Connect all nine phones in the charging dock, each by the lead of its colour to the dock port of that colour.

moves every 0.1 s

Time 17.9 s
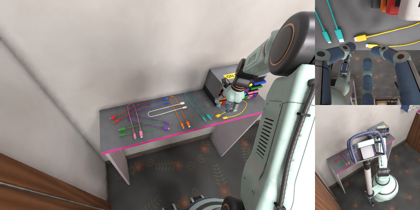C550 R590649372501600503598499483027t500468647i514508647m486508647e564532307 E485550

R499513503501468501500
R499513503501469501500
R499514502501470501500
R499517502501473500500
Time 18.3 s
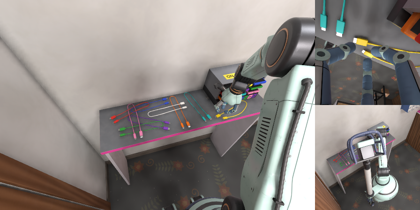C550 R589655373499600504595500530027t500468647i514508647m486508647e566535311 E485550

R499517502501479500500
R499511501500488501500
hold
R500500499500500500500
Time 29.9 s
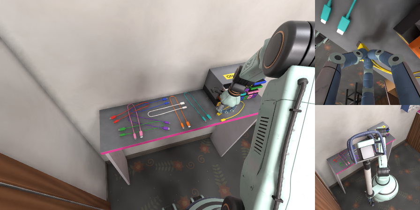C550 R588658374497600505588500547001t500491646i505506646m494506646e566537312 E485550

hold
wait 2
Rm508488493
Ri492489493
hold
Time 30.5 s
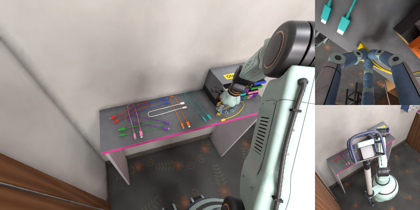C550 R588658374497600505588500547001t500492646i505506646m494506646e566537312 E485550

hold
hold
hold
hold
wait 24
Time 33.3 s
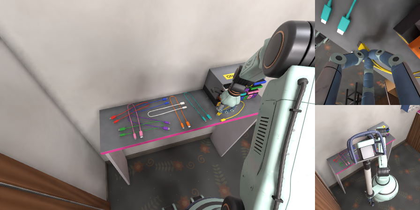C550 R588658374497600505588500547000t500494645i506507646m494507646e566537312 E485550

R500487500501500500500
R500472500503500499500
R500461500504500499500
R500456500503500500500
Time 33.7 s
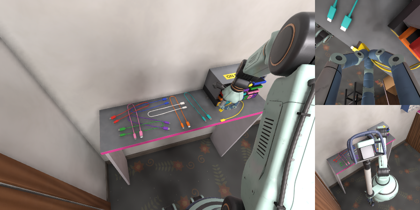C550 R588647374498600508588497547000t500494645i506507646m494507646e564531306 E485550

R500454500503501500500
R500453501503501499500
R500453500503500499500
R500453500503500500500
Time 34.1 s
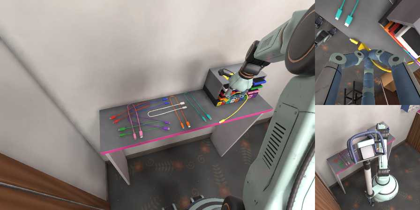C550 R588626374499599513588494546000t500494645i506507646m494507646e560522295 E485550

R500453500503500500500
R501454500503500499500
R500453501503500499500
R500453501503500499500
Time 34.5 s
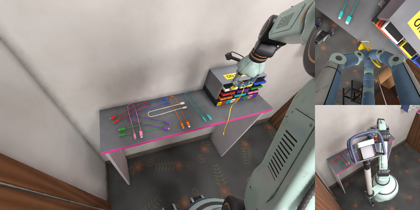C550 R588606374500598518588491546001t500494645i506507646m494507646e557517286 E485550

R500453500504500499500
R500453500504500499500
R500454500504500499500
R500453501505500498500
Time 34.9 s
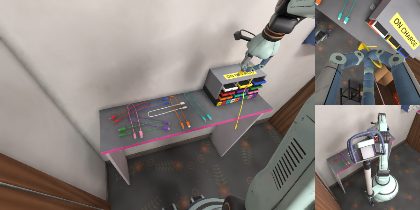C550 R588585374502597524588487545001t500494645i506507646m494507646e555514279 E485550

R500453501505500498500
R500453500505499498500
R500454500505499498500
R500455500504500498500
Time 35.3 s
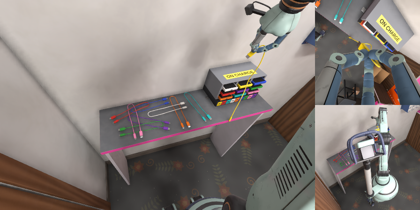C550 R588564374505595532587481545001t500494645i506507646m494507646e553512274 E485550

R500459500
R501467501501500500500
R501482501
R500494500
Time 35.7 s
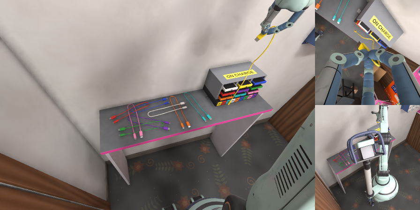C550 R588550374505594534587479544000t500494645i506507646m494507646e553512275 E485550

hold
hold
hold
hold
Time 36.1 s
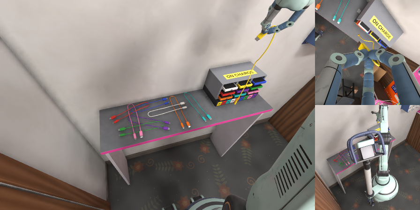C550 R588549374505594534587479544000t500494645i506507646m494507646e553512275 E485550

hold
hold
R504492497499500500500
R510485490497501500500
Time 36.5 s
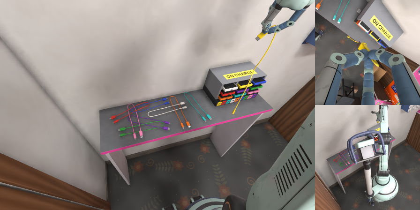C550 R589548373505594534587479544000t500494645i506507646m494507646e554512275 E485550

R517488476494503501500
R522496462491507502500
R524506454487513504500
R523517454484518505500
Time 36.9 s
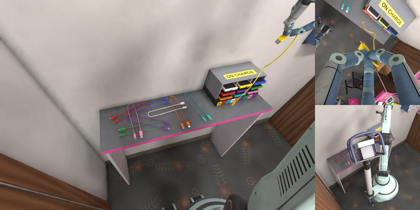C550 R597546358505598521592487537000t500494645i506507646m494507646e555512273 E485550

R519532465484523506500
R512544479486525506500
R506551488491527504500
R503552493496529501500
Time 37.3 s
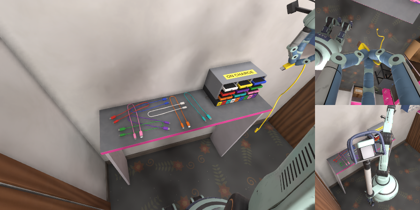C550 R603564347500600501600500502000t500494645i506507646m494507646e557512274 E485550

R500550496499530500500
R499547498500530500500
R499547500500530499500
R500545501500529499500
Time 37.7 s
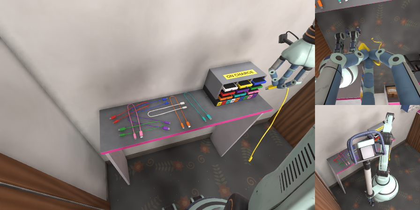C550 R604586346500600500590500457001t500494645i506507646m494507646e557512274 E485550

R500545501500529500500
R499546501500529500500
R499548501502529501500
R499549501506528504500
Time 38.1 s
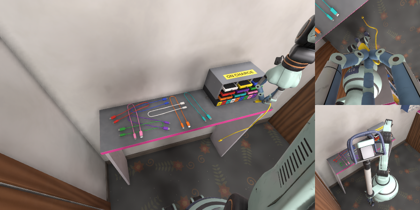C550 R603607347499600501563501422001t500494645i506507646m494507646e559514279 E485550

R499547501512524507500
R499546501517521508500
R499543502520518508500
R499540502521514507500
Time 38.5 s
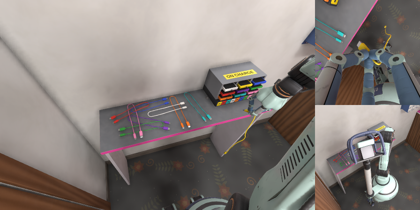C550 R603627348490596525533527410001t500494645i506507646m493507646e563515280 E485550

R499537503519509506500
R499532504516503505500
R498531507515501504500
R497532512516500504500
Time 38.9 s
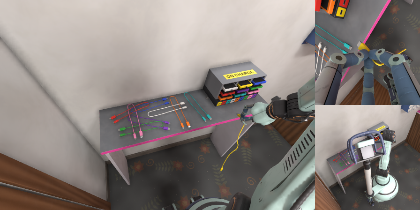C550 R602642351485586549523551417000t500494645i506507646m493507646e571519286 E485550

R495536521517500504500
R493538531517500504500
R491534538515500503500
R490526539511500502500
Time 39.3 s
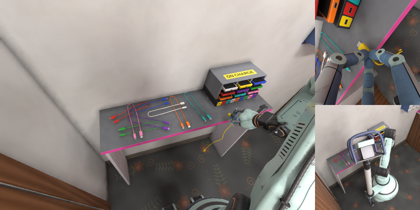C550 R599657364481572567519570431001t500494645i506507646m493507647e583533300 E485550

R491516533506500501500
R493509526
R496504515
R498501506
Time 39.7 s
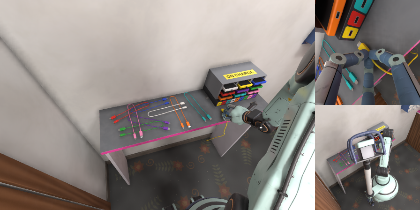C550 R596662375480568570518573434001t500494645i506507646m493507646e584540308 E485550

hold
hold
hold
hold
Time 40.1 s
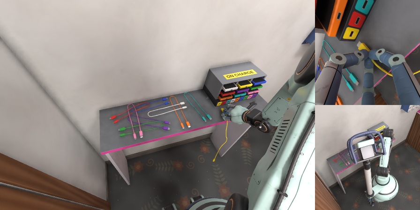C550 R596662375480568571518573435001t500494645i506507646m493507646e584540308 E485550

hold
hold
hold
hold
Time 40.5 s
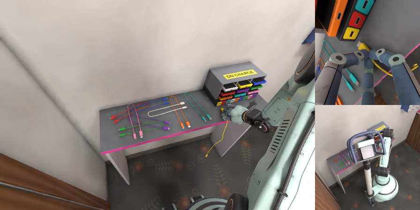C550 R596662375480568571518573435001t500494645i506507646m493507646e584540308 E485550

hold
hold
hold
hold
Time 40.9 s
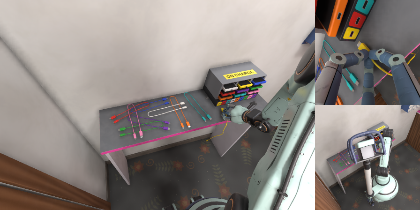C550 R596662375480568571518573435001t500494645i506507646m493507646e584540308 E485550

hold
hold
hold
hold
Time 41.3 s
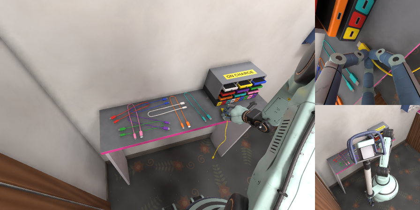C550 R596662375480568571518573435001t500494645i506507646m493507646e584540308 E485550

hold
hold
hold
R501498503501499499500
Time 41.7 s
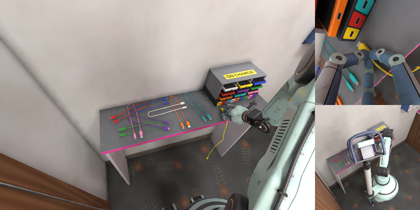C550 R596662375480568571518573435001t500494645i506507646m493507646e584540308 E485550

R502497506501499498500
R501498506
hold
R499500501
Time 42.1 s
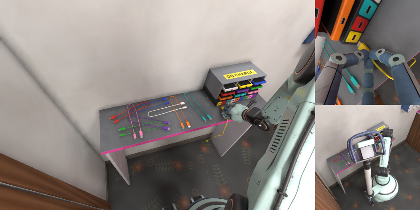C550 R596661377481568571520574435001t500494645i506507646m493507646e583540308 E485550

hold
hold
hold
hold
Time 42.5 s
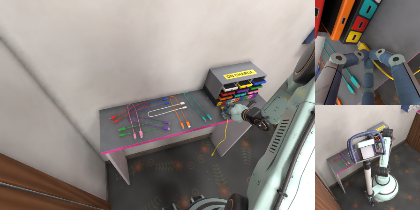C550 R596661377481568571520574435001t500494645i506507646m493507646e583540308 E485550

hold
hold
hold
hold
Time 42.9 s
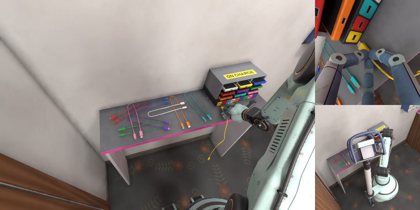C550 R596661377481568571520574435001t500494645i506507646m493507646e583540308 E485550

hold
hold
hold
hold
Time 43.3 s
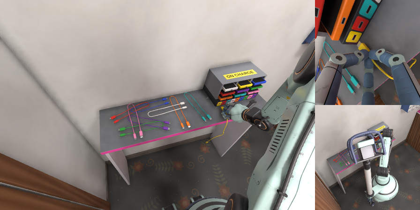C550 R596661377481568571520574435001t500494645i506507646m493507647e583540308 E485550

hold
hold
hold
hold
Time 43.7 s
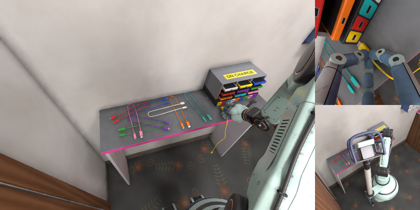C550 R596661377481568571520574435001t500494645i506507646m493507647e583540308 E485550

hold
R500500502500499500500
R499500504
R498500506
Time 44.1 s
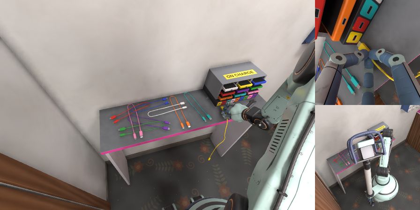C550 R596661378480568571521574436001t500494645i506507646m493507647e583540309 E485550

R498500507
R499500507
R499500505
R499501504
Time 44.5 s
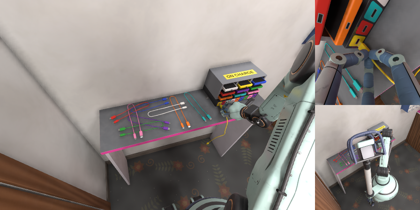C550 R595661381480568571521574436001t500494645i506507646m493507647e582541310 E485550

R499501504
R499500504
R499499503
R499500504
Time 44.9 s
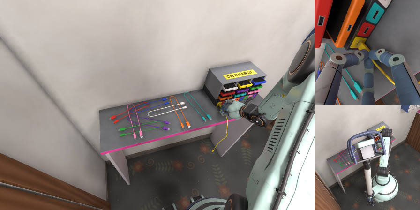C550 R595661382480568571521574435001t500494645i506507646m493507647e582541310 E485550

R499500504
R499500503
hold
hold
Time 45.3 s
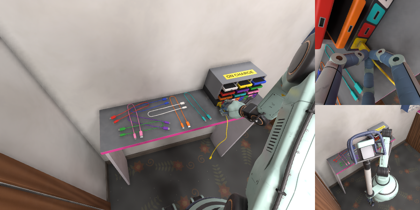C550 R595661383480568571521573435001t500495645i506508646m494508647e582541311 E485550

hold
hold
hold
R499500503
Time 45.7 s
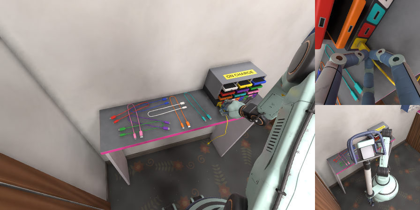C550 R595661383480568571521573435001t500495645i506508646m494508647e582541311 E485550

R499500505
R498500506
R498500507
R498500508
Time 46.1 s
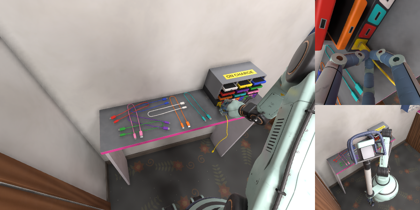C550 R594661384480568571521573435001t500496644i506509646m494508647e581541311 E485550

R498500509
R498500508
hold
hold
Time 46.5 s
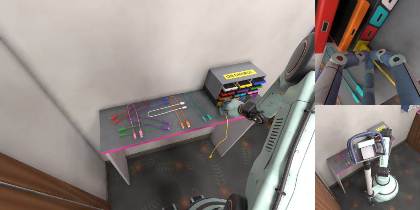C550 R594661385480568570521573435001t500496644i506509646m494509646e581542312 E485550

R500500502m506489494
R500500499
R500500499
R500500499
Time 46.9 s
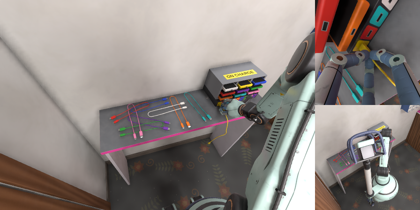C550 R594661384480568571521574436001t500496644i506509646m494508646e581541311 E485550

hold
hold
Rt500491499i507504500m493504500
Rt500491498
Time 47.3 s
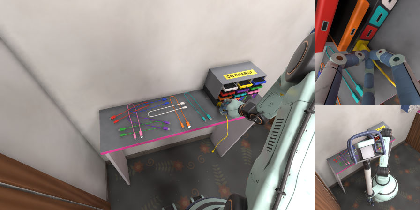C550 R594661384480568571521574436002t500494644i506508646m493508646e581542311 E485550

Rt500491498i507504499m493505499
Rt500487501i506504500m495504500
Rt500491504i502499501m498499501
Rt500495504i501497501m500496501
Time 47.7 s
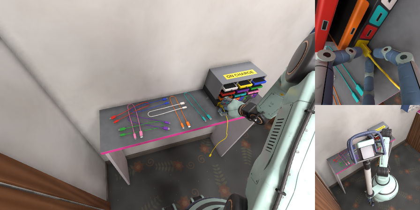C550 R594661384480568571521574436023t500480644i514513646m485513646e581541311 E485550

Ri499496501
Ri499497500m501497500
hold
hold
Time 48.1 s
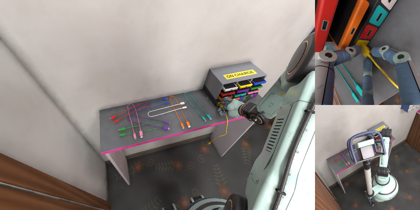C550 R594661384480568571521574436019t500479646i513509647m486508647e581541311 E485550

hold
hold
hold
hold
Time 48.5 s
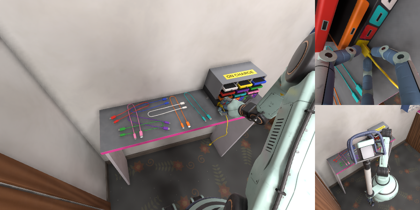C550 R594661384480568571521574436019t500479646i513508647m486508647e581541311 E485550

hold
hold
hold
hold
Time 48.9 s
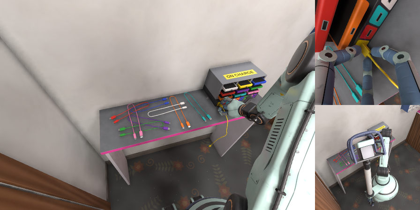C550 R594661384480568571521574436019t500479646i513508647m486508647e581541311 E485550

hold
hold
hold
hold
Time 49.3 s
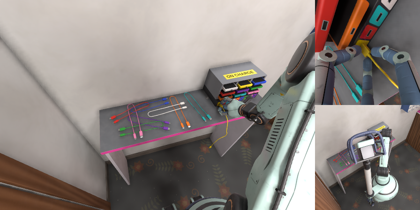C550 R594661384480568571521574436019t500479646i513508647m486508647e581541311 E485550

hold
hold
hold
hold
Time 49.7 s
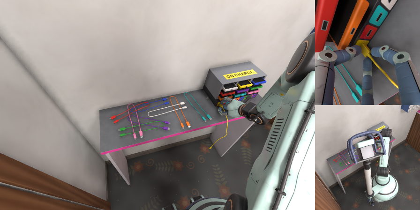C550 R594661384480568571521574436019t500479646i513508647m486508647e581541311 E485550

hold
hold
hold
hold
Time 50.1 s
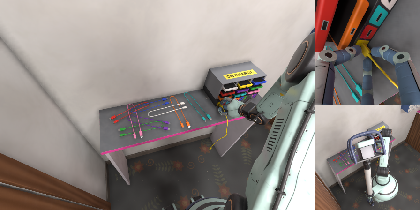C550 R594661384480568571521574436019t500479646i513508647m486508647e581541311 E485550

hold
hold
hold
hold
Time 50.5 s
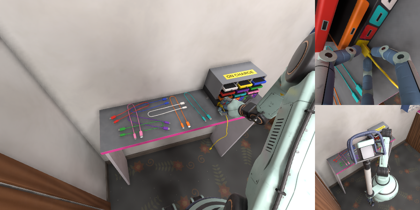C550 R594661384480568571521574436019t500479646i513508647m486508647e581541311 E485550

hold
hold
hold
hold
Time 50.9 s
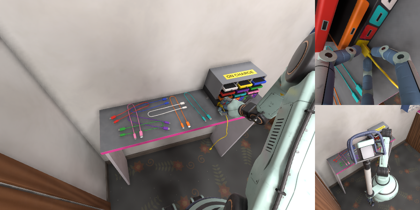C550 R594661384480568571521574436019t500479646i513508647m486508647e581541311 E485550

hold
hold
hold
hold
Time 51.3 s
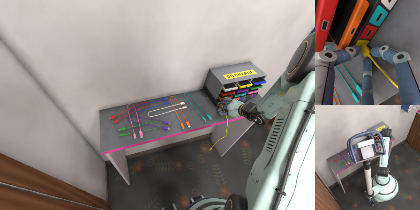C550 R594661384480568571521574436019t500479646i513508647m486508647e581541311 E485550

R502493492500499499500
R504486485500497498500
R502486485501489493500
R498490488501480487500
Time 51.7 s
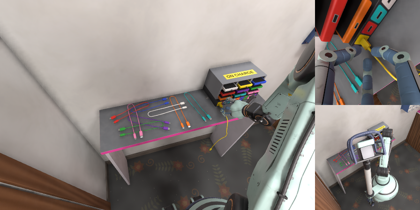C550 R595657379478568570530573438019t500479646i513508647m486508647e581537307 E485550

R495493494501475485500
R492496497502474485500
R491498499502474486500
R491499500502473486500
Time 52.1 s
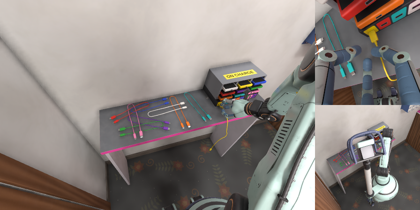C550 R592655377469573561566563458019t500479646i513508647m486508647e580536305 E485550

R492499500502473486500
R492499500502474486500
R492499501502474486500
R492499500502473486500
